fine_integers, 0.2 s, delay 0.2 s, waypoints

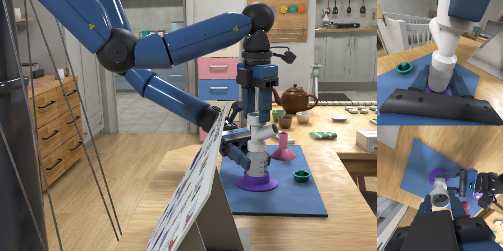R 595 -45 1004, 0 0 -100, -70 72 0, 45. L 595 -43 887, 61 -75 -27, -78 -63 0, 50. Base. Camera 654 -1063 1255, -21 94 -26, 98 21 -3
59539,-4479,100438,-11771,29107,-27,4476,59507,-4283,88687,19490,-9274,14788,4998,0,0,0

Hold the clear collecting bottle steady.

59561,-4536,100661,-8137,30330,-29,5775,59512,-4358,88589,19525,-9439,14740,3841,-60,25,1
